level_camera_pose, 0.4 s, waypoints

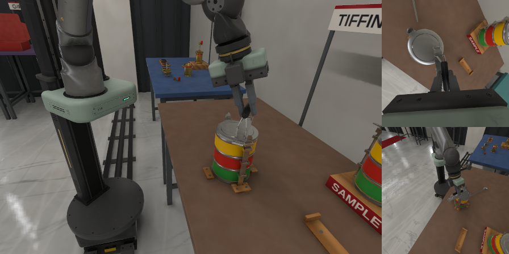R 135 181 417, 35 93 -6, 86 -35 -37, 15. Base. Camera 428, 2 48 87, 100 -4 0
R534545354535593494586465463015 B500500500

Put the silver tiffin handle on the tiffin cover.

R535545363535593505593465491000
